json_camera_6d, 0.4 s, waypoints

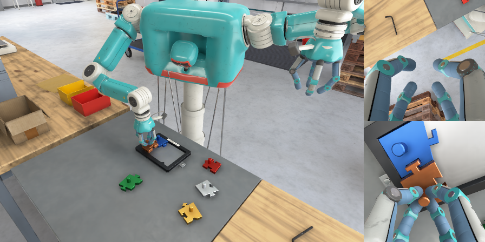R -148 89 992, 4 82 57, -37 55 -75, 8, tips 0 -12 122, 11 0 123, 0 9 122, -10 0 122. L 325 -86 596, 0 82 57, -91 -24 35, 35, tips 0 24 123, 24 0 123, 0 -24 123, -24 0 123. Base. Camera 680, 0 -82 -57
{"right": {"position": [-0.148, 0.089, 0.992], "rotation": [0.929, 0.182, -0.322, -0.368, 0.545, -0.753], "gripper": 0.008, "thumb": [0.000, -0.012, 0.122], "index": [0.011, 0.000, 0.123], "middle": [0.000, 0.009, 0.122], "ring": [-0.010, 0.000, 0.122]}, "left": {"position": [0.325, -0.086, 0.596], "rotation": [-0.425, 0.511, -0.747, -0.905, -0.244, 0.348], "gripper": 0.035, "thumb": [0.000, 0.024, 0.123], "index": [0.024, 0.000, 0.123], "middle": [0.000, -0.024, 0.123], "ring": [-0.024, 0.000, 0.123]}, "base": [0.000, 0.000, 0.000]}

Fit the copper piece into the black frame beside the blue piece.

{"right": {"position": [-0.148, 0.096, 0.998], "rotation": [0.929, 0.181, -0.322, -0.367, 0.545, -0.754], "gripper": 0.000, "thumb": [0.000, 0.007, 0.109], "index": [-0.017, -0.002, 0.103], "middle": [0.001, -0.016, 0.104], "ring": [0.015, -0.002, 0.105]}, "left": {"position": [0.324, -0.087, 0.596], "rotation": [-0.425, 0.511, -0.747, -0.905, -0.244, 0.349], "gripper": 0.035, "thumb": [0.000, 0.025, 0.123], "index": [0.024, 0.000, 0.123], "middle": [0.000, -0.024, 0.123], "ring": [-0.024, 0.000, 0.123]}, "base": [0.000, 0.000, 0.000]}
